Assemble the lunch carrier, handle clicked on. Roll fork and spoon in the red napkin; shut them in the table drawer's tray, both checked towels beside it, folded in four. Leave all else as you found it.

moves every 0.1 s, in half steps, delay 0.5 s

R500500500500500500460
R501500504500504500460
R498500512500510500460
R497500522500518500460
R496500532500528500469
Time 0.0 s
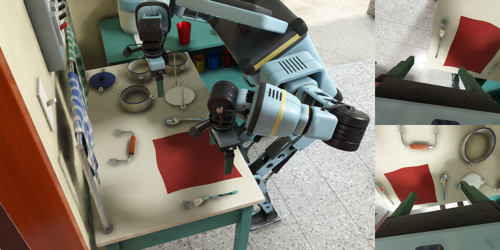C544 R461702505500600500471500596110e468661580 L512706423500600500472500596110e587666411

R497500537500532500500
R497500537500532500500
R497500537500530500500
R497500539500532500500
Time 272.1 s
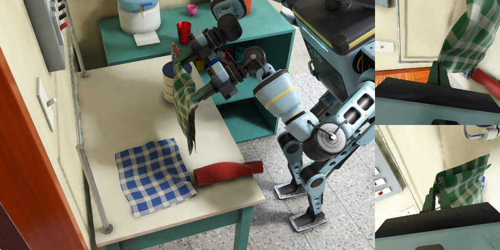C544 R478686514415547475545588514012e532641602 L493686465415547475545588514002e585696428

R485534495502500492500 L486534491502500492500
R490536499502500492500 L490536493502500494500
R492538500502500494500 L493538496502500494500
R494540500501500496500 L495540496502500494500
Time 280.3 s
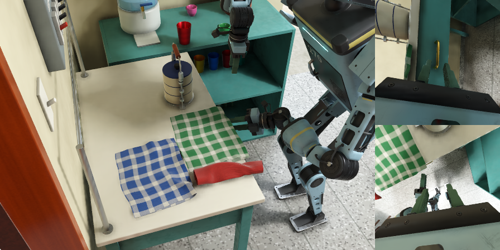C544 R532718550493600498488502599046e534641625 L530774531408532524532595494030e614745447

R500500500
hold
hold
hold
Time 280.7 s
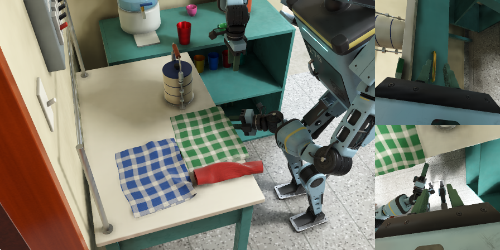C544 R532716552500600500472500596046e534643627 L526778537408526530525596492030e611747454

hold
R498500499
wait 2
L494500498499502502495
L488500498
L480502496500500500500
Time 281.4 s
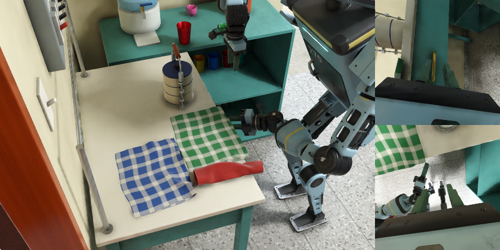C544 R532716552500600500471500596046e534643627 L526778538408526530525597492030e611747454

L475504494
L473502494
L473502494
L475502492
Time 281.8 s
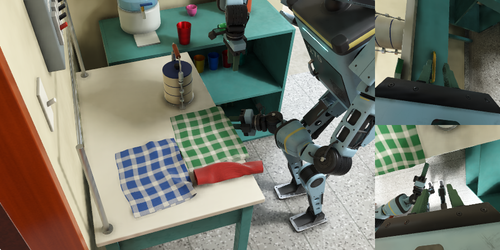C544 R532716552500600500471500596046e534643627 L525778537408526531524597492025e611747454

L475502492
L479500494
L485500495
Le492494500
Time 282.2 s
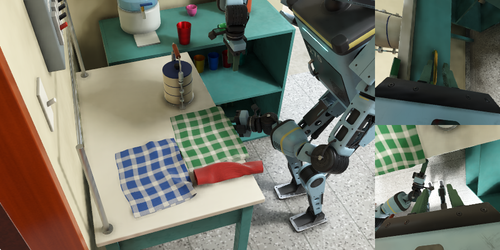C544 R532716552500600500471500596046e534643627 L520779536408526530524597492025e608746455

hold
hold
hold
L500500500500500500475
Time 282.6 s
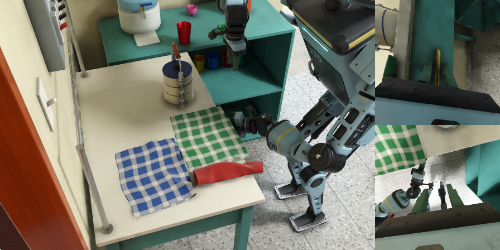C544 R532716552500600500471500596046e534643627 L515779535408526530525597492025e606745456

hold
hold
hold
hold
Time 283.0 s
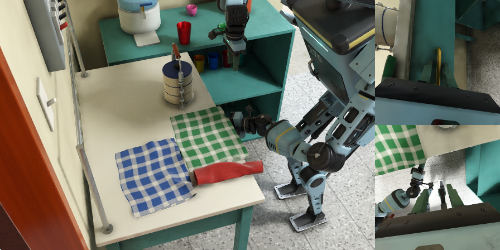C544 R532716552500600500471500596046e534643627 L514779535408526530525597492025e605744455

hold
L500496500
L504496501494502500500
L508496502
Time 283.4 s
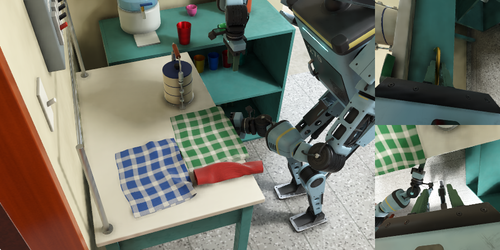C544 R532716552500600500471500596046e534643627 L514779535408525530525597494012e606745456

L513496504
L521496506
L528498511
L540498514
L549498517
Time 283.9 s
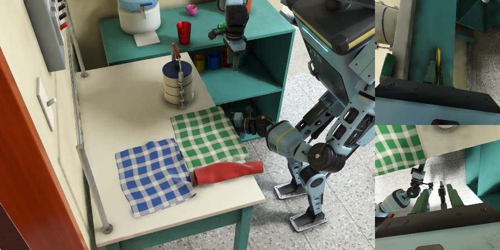C544 R532716552500600500471500596046e534643627 L514779535408525530524597495011e606745456

L557498519
L561498521
L566498522e519506491
L568498523e519506491
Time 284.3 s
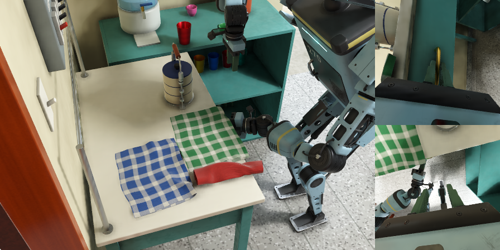C544 R531716552500600500471500596046e534643627 L516779535408524530523597495011e607746456

L570498524e525508495
L572500524e526510496
L572500524
L572500526
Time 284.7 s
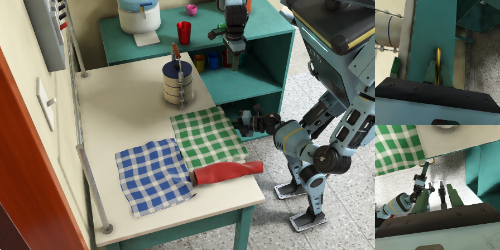C544 R532717552500600500471500596046e534643627 L524779538407524529523597495011e611748456

L572500526
L572500526
L572500526
L570500525e525506501
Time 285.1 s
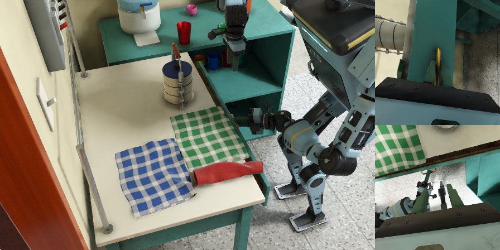C544 R532717552500600500471500596046e534643627 L536779541407524529523597495011e616750455

L564502524
L558502522
L550502520
L545502518
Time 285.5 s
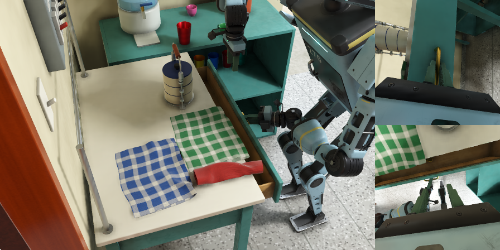C544 R532716552500600500471500596046e534643627 L547779544407524529523597495011e623752456

L537502516
L533502514
hold
hold
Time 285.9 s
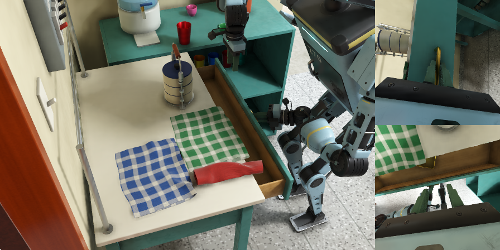C544 R532716552500600500471500596046e534643627 L556779547407523529523597495011e628754458

hold
hold
Le483494495
Le469490493
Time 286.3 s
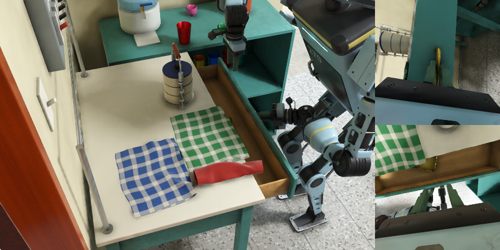C544 R532716552500600500471500596046e534643627 L559779548407523529523597495011e630755458

Le465490491
L522502511
L526502512492508498500
L529502513
L531502514492508500500
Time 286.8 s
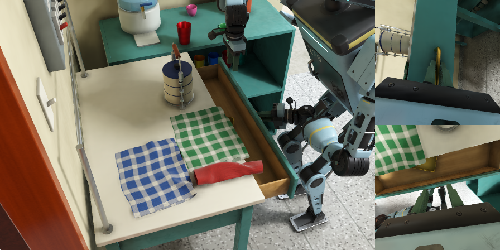C544 R532716552500600500471500596046e534643627 L560779548407523529523597495011e629754458

L533502516
L531502516494510500500
L531502516
L531502514
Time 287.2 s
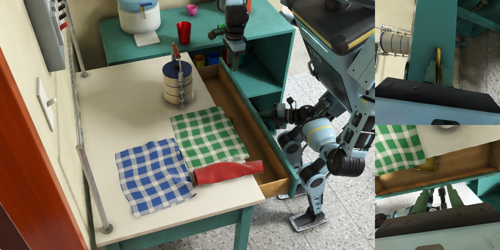C544 R532716552500600500471500596046e534643627 L560779548407523529522597495011e624753457

L533502514492510498500
L533502516492510500500
L533502516
L533502516494510500500
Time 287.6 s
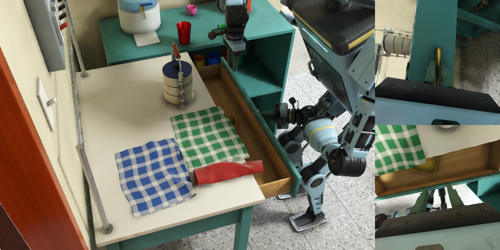C544 R532716552500600500471500596046e534643627 L563779549407521529521598494011e626754458

L531502516
L531502514
L531502514492508500500
L531502514492510500500
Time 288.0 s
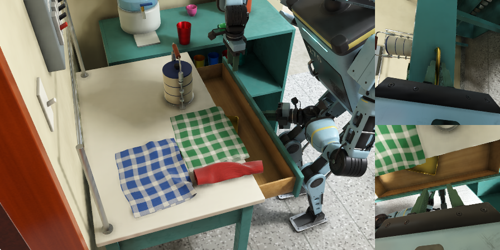C544 R532716552500600500471500596046e534643627 L565779550407520530519598493011e627754458

L531502516492510500500
L531502516
L531502516
L533502514494510500500
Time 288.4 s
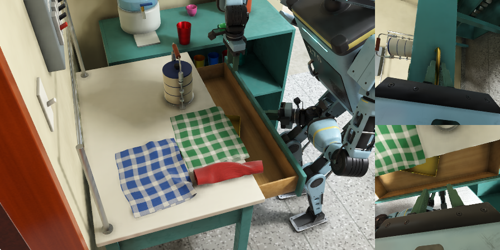C544 R532716552500600500471500596046e534643627 L568778550407519531517598493011e628754458

L533502514
L531504514
L531504516492508500500
L531504516492510500500
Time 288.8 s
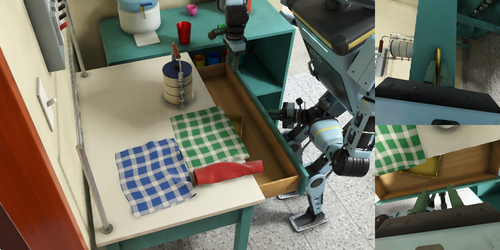C544 R532716552500600500471500596046e534643627 L570778551407517532515599492012e629754458

L531504516
L531504514492510498500
L533504514492510500500
L531504514
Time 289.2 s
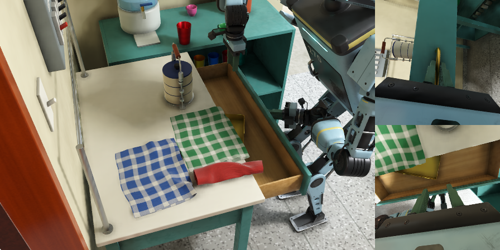C544 R532716552500600500471500596046e534643627 L572778552407515533513599492011e630755458

L531504516492508500500
L531504516
L533504516492510500500
L533504516
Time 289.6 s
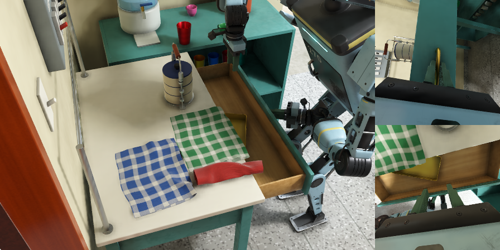C544 R532716552500600500471500596046e534643627 L575778553407514534511599491011e631755458

L531504514492510498500
L531504514492510498500
L531504514492508500500
L531504514492508500500
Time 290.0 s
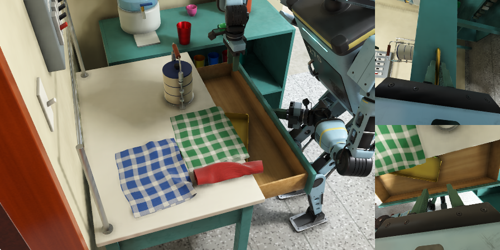C544 R532716552500600500471500596046e534643627 L577778553407512534509599490011e632755459

L531504516
L531504516492508500500
L533504516492510500500
L531504516
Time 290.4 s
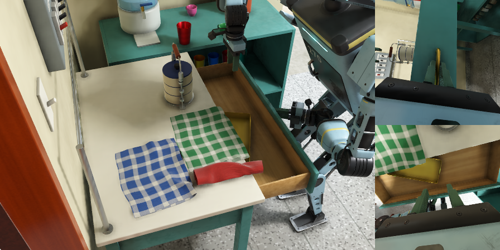C544 R532716552500600500471500596046e534643627 L580778554407510536507599490012e633755459

L531504516492510498500
L531504516492510500500e501498498
L531504516e500498500
L531504516492508500500
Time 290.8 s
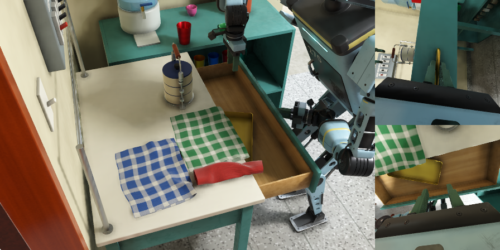C544 R532716552500600500471500596046e534643627 L582778555407508536505599489011e634756460

L533504516
L533506516
L531506516
L529506515
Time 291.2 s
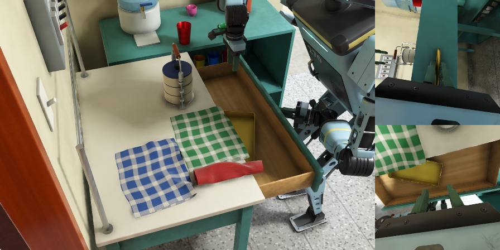C544 R532716552500600500471500596046e534643627 L584778556408507538503599489011e635756460

L531506516
L531506516
L533506516
L531506516
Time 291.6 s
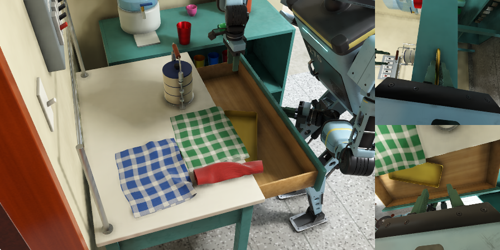C544 R532716552500600500471500596046e534643627 L587778556408505538501599489011e635756460

L531506516
L531506516
L533506516
L531506516
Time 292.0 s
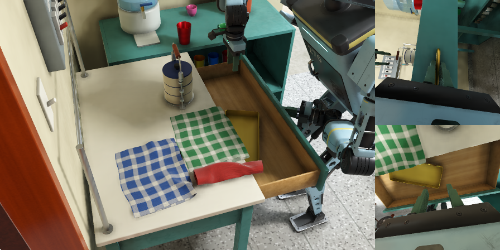C544 R532716552500600500471500596046e534643627 L589778557408505538501599489011e637756461

L531506516
L531506516
L533506516
L533506516
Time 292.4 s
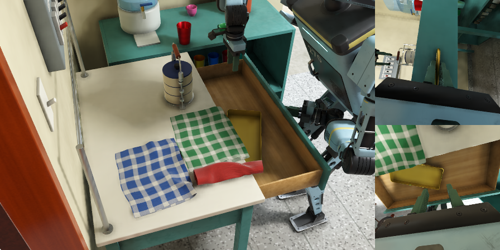C544 R532716552500600500471500596046e534643627 L592778558408505538501599489011e638757462

L535506517
hold
L502500501500500500500
hold
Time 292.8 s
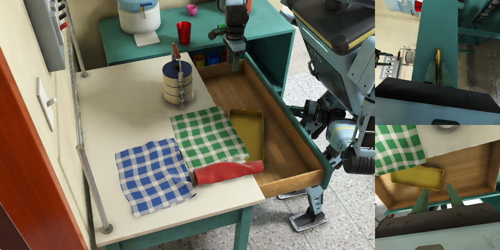C544 R532716552500600500471500596046e534643627 L593778558408505538501599489011e639757462

hold
L503500503
hold
hold
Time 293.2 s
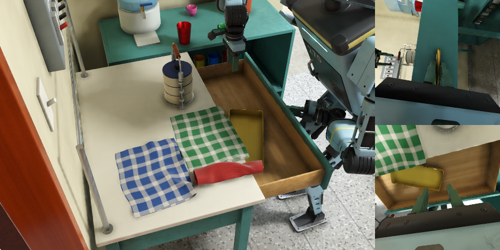C544 R531717552500600500471500596046e534643627 L593778558407505538501599489011e640757463

R502500501500500500504 L504500501492500498517
R500500500
hold
L502504501496500499500
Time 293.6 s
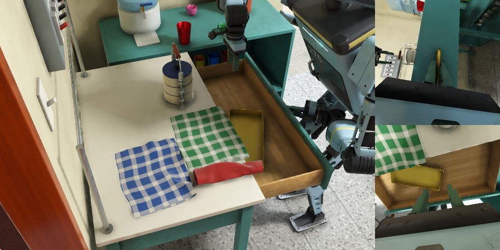C544 R532716552500600500471500596046e534643627 L593778558407503538500600492010e640757463

L506502494501500498500
L516502482510500495500
L528502463512500493500
L537502442e516482446
